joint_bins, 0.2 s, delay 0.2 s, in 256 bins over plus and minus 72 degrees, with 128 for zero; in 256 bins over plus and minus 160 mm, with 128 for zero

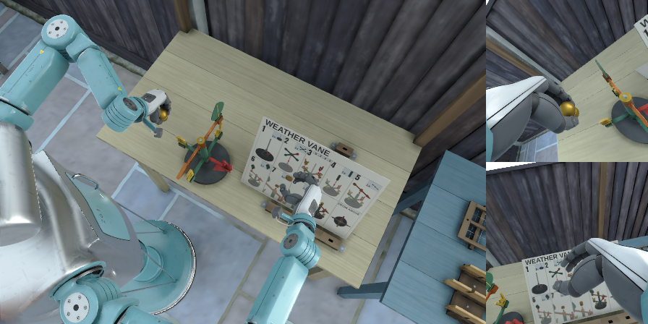R joints 107 65 -112 90 132 -27 21, 572 -273 332, 7 76 -64, 100 -8 0, 30, tips 15 24 124, 24 69 125, 7 69 125. L joints 99 28 -88 124 67 -114 123, 413 124 311, 1 1 -100, -83 -56 -1, 18, tips 15 -29 124, 24 -62 126, 6 -61 125. Torso joints 417. Base. Camera 300 -429 1266, 21 28 -94, 79 -61 -1

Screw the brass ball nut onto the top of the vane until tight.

129 128 128 128 128 128 128 80 128 128 128 128 128 128 128 128 128 132 119 116 115 128 144 128 8 128 128 128 128 128 128 128 128 128 126 128 128 128
